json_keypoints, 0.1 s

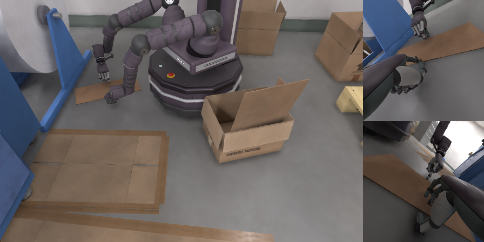R 467 -429 6, 6 27 -96, 20 94 28, 27, tips 15 11 122, 15 72 122, 6 35 80, -9 32 71, -22 32 63. L 509 -171 1, -13 -13 -98, -22 97 -10, 0, tips 34 -89 105, 30 -119 140, 5 -31 67, -9 -29 61, -21 -30 57. Camera 822 1098 1081, -39 -59 -71, -84 55 0
{"right": {"points": [459.9, -461.7, 120.8, 461.9, -451.0, -1.0, 471.4, -406.4, 12.3], "thumb": [14.8, 11.2, 121.9], "index": [15.3, 72.2, 122.5], "middle": [6.2, 35.0, 80.3], "ring": [-9.0, 32.1, 70.6], "little": [-22.3, 31.6, 63.0]}, "left": {"points": [524.2, -155.2, 118.6, 506.5, -161.2, -0.4, 510.8, -180.6, 1.7], "thumb": [34.4, -88.8, 105.3], "index": [30.0, -118.5, 139.9], "middle": [5.4, -31.3, 67.4], "ring": [-8.7, -29.3, 61.1], "little": [-21.3, -30.3, 56.6]}}

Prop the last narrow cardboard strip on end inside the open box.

{"right": {"points": [459.8, -461.8, 120.6, 461.8, -451.0, -1.3, 471.3, -406.6, 12.0], "thumb": [14.7, 11.0, 121.8], "index": [15.1, 71.5, 122.3], "middle": [6.2, 35.0, 80.4], "ring": [-9.0, 32.3, 70.1], "little": [-22.2, 31.8, 62.5]}, "left": {"points": [523.7, -156.3, 120.1, 505.7, -160.8, 1.2, 510.0, -180.2, 2.9], "thumb": [34.4, -88.7, 105.3], "index": [29.0, -115.5, 140.9], "ring": [-8.7, -29.3, 61.0], "little": [-21.3, -30.3, 56.5]}}
